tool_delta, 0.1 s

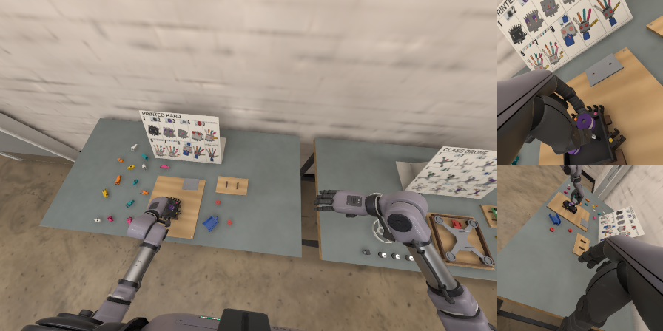R 317 645 88, -1 100 0, -96 -1 28, 96, tips 15 -12 123, 26 105 124, 5 106 125, -16 106 122, -40 102 103. L -404 869 135, 0 100 0, 8 0 -100, 6, tips 14 -32 124, 22 -62 125, 5 -44 63, -12 -43 56, -28 -39 51. Base. Camera 944, 0 92 39, 100 0 0

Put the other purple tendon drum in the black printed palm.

R500500500500500500500t500500500i500500500m500500500r500500500l500500500 L492506511500500498494t502488496i499511496m500500500r500500500l500500500 B500500500
